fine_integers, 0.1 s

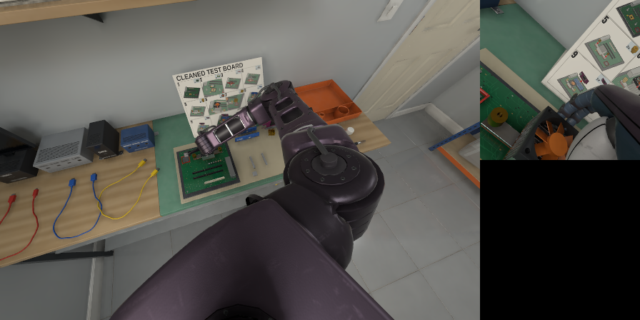R 493 -189 81, 1 2 -100, 91 -41 0, 51, tips 13 8 104, 20 72 105, 5 72 105, -9 36 47, -19 35 43. Base. Head -42 62. Camera 97 -45 703, 35 -32 -88, -67 -74 0
49279,-18939,8061,-26239,-16951,-291,5132,1282,826,10440,2005,7222,10539,500,7213,10462,-889,3578,4722,-1889,3536,4264,0,0,0,-7319,10774

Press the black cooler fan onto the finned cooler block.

49362,-19041,8385,-26250,-16921,-199,3683,1736,5490,8698,1819,4765,10140,451,4721,9755,-901,3591,4714,-1863,3536,4249,7,1,4,-7311,10772
